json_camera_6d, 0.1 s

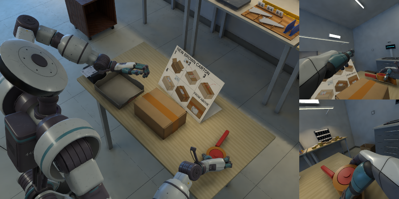R 358 313 1619, 24 -9 97, 97 12 -23, 103, tips 20 -8 153, 29 116 155, 5 115 155. L -53 -100 1729, 62 76 18, -77 55 32, 0, tips 83 -118 98, 33 -101 130, 7 -105 138. Base. Camera 1483, -1 -66 -75
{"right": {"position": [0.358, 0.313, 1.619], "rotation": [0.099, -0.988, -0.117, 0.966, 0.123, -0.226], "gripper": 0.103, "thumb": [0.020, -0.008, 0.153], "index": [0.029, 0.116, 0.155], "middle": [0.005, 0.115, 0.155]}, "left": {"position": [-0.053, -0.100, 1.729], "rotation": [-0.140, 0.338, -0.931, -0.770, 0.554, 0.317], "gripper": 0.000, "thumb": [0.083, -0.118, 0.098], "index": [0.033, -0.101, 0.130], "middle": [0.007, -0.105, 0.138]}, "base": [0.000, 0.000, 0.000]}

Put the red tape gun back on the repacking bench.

{"right": {"position": [0.358, 0.314, 1.619], "rotation": [0.099, -0.988, -0.119, 0.966, 0.124, -0.226], "gripper": 0.088, "thumb": [0.022, 0.016, 0.157], "index": [0.028, 0.096, 0.156], "middle": [0.006, 0.104, 0.154]}, "left": {"position": [-0.053, -0.100, 1.729], "rotation": [-0.140, 0.339, -0.930, -0.769, 0.554, 0.318], "gripper": 0.000, "thumb": [0.084, -0.118, 0.099], "index": [0.033, -0.101, 0.130], "middle": [0.007, -0.105, 0.138]}, "base": [0.000, 0.000, 0.000]}
